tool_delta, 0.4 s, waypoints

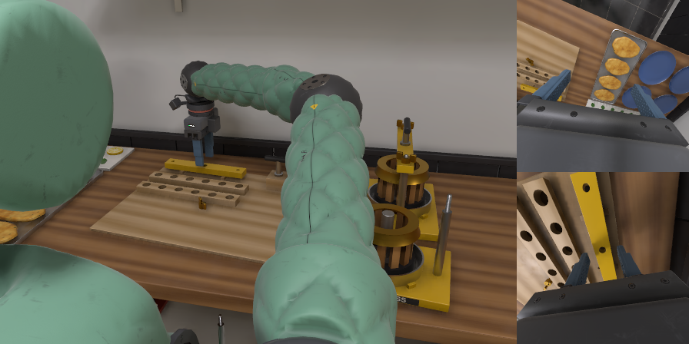R -154 525 1194, 0 100 0, 33 0 94, 50. L -493 266 936, 0 100 0, -99 0 15, 110. Camera 582, -1 43 90, 100 2 0

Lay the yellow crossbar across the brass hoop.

R500500532 L500500500
